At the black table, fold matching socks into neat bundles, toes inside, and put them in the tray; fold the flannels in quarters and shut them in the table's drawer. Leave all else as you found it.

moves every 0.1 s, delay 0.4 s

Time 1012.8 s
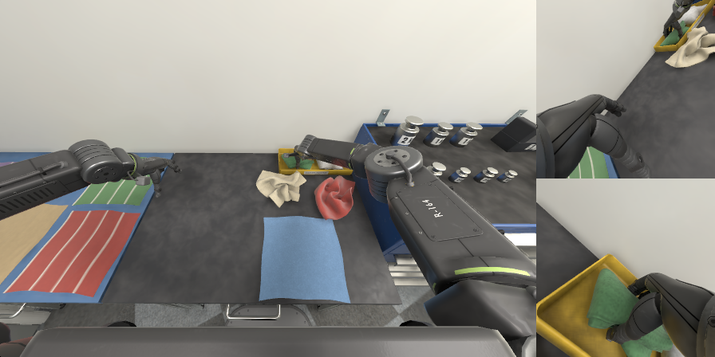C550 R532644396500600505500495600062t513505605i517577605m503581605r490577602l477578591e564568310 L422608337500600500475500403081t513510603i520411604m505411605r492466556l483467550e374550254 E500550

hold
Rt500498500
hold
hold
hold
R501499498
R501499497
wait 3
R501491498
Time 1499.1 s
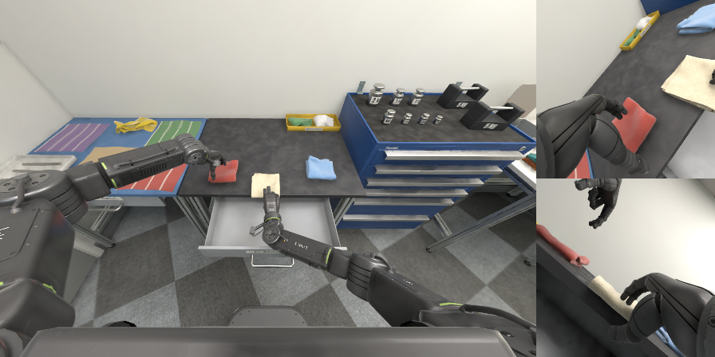C550 R499659360494564576495423564042t513511604i520565605m505565605r492534555l482533550e560617274 L451631370499600495475495403074t513504604i520417606m505417606r492466555l482467550e400568293 E500550

hold
hold
hold
hold
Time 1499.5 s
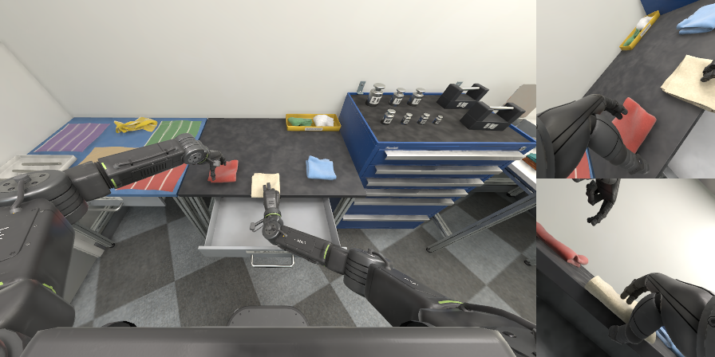C550 R498659363494564576495423564044t513511604i520567605m505568605r492534555l482533550e559617275 L451631370499600495475495403074t513504604i520417606m505417606r492466555l482467550e399568292 E500550

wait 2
R501498501t500505500i500495500m500495500
R500498502
R500497501t500505500i500495500m500495500
R500496499t500504500i500495500m500495500
R501495497t500504500i500495500m500495500
R501495497t500504500i500495500m500495500
R502496497t500504500i500494500m500495500
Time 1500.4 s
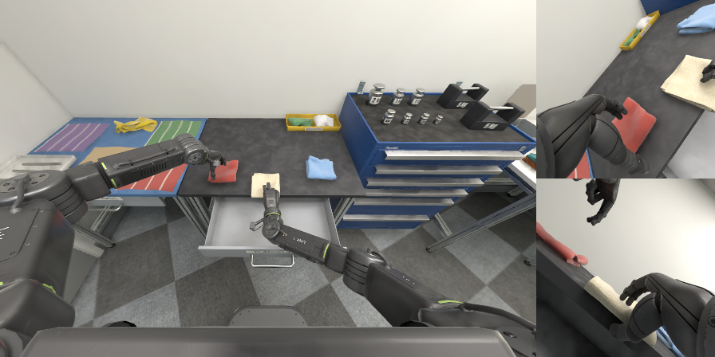C550 R498658363494564576495423564034t513515604i520562605m505563605r492534555l482533550e559617276 L451631370499600495475495403074t513504604i520417606m505417606r492466555l482467550e399568292 E500550

R501496497t500504500i500494500m500495500
R501497496t500504500i500494500m500495500
R501497496t500504500i499494500m500495500
R501498496t500504500i499494500m500495500
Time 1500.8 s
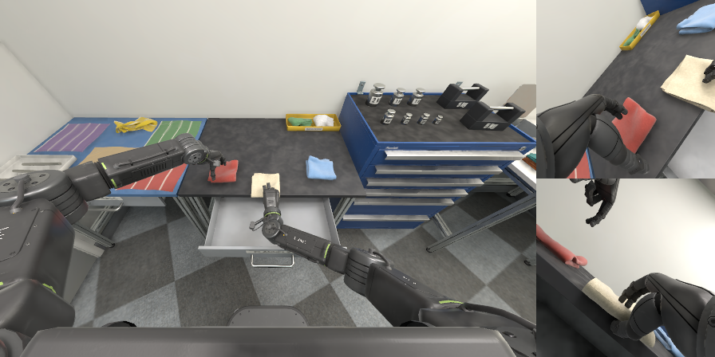C550 R498657363494564576495423564024t513520604i520555606m505556605r492534555l482533550e560617275 L451631370499600495475495403074t513504604i520417606m505417606r492466555l482467550e399568292 E500550

R501499496t500504500i500493500m500494500
Rt500505500i500493500m500494500
R501499497t500505500i500492499m500494500
Rt500506500i499491498m500493499
